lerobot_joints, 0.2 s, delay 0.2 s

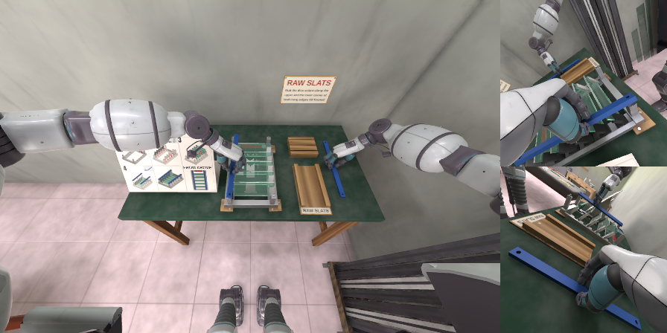R joints 65 58 -78 68 124 -66 -98, 632 -437 22, 0 5 -100, 2 100 5, 16, tips 20 38 153, 33 74 154, 8 74 154. L joints 89 49 -103 111 95 -43 -37, 532 83 128, 0 6 -100, 1 100 6, 8, tips 21 -46 152, 33 -72 154, 9 -77 154. Torso joints 557. Base. Head 0 54. Camera 115 1 728, 58 0 -81, 0 -100 0
{"right_j1.pos": 64.9, "right_j2.pos": 58.3, "right_j3.pos": -78.3, "right_j4.pos": 68.1, "right_j5.pos": 123.9, "right_j6.pos": -65.6, "right_j7.pos": -97.6, "right_grip.pos": 13, "right_thumb_x.pos": 20.2, "right_thumb_y.pos": 37.5, "right_thumb_z.pos": 153.0, "right_index_x.pos": 33.2, "right_index_y.pos": 74.1, "right_index_z.pos": 154.2, "right_middle_x.pos": 8.5, "right_middle_y.pos": 73.9, "right_middle_z.pos": 154.2, "left_j1.pos": 88.6, "left_j2.pos": 48.9, "left_j3.pos": -103.5, "left_j4.pos": 110.8, "left_j5.pos": 95.4, "left_j6.pos": -43.5, "left_j7.pos": -36.8, "left_grip.pos": 7, "left_thumb_x.pos": 21.0, "left_thumb_y.pos": -45.8, "left_thumb_z.pos": 151.8, "left_index_x.pos": 32.8, "left_index_y.pos": -72.1, "left_index_z.pos": 154.4, "left_middle_x.pos": 8.5, "left_middle_y.pos": -76.8, "left_middle_z.pos": 154.4, "t1.pos": 557.4, "forward.pos": 0.0, "left.pos": 0.0, "turn_left.pos": 0.0, "pan.pos": 0.1, "tilt.pos": 54.5}

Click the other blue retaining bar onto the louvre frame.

{"right_j1.pos": 64.5, "right_j2.pos": 57.8, "right_j3.pos": -78.3, "right_j4.pos": 67.2, "right_j5.pos": 124.3, "right_j6.pos": -65.7, "right_j7.pos": -98.3, "right_grip.pos": 1, "right_thumb_x.pos": 22.0, "right_thumb_y.pos": 59.4, "right_thumb_z.pos": 146.1, "right_index_x.pos": 31.8, "right_index_y.pos": 65.1, "right_index_z.pos": 151.2, "right_middle_x.pos": 7.8, "right_middle_y.pos": 63.1, "right_middle_z.pos": 149.3, "left_j1.pos": 89.7, "left_j2.pos": 48.9, "left_j3.pos": -103.9, "left_j4.pos": 110.9, "left_j5.pos": 96.2, "left_j6.pos": -43.8, "left_j7.pos": -36.9, "left_grip.pos": 0, "left_thumb_x.pos": 23.3, "left_thumb_y.pos": -62.2, "left_thumb_z.pos": 146.2, "left_index_x.pos": 31.3, "left_index_y.pos": -61.3, "left_index_z.pos": 150.4, "left_middle_x.pos": 8.1, "left_middle_y.pos": -67.5, "left_middle_z.pos": 150.2, "t1.pos": 557.6, "forward.pos": 0.1, "left.pos": -0.1, "turn_left.pos": 0.0, "pan.pos": 0.1, "tilt.pos": 54.5}
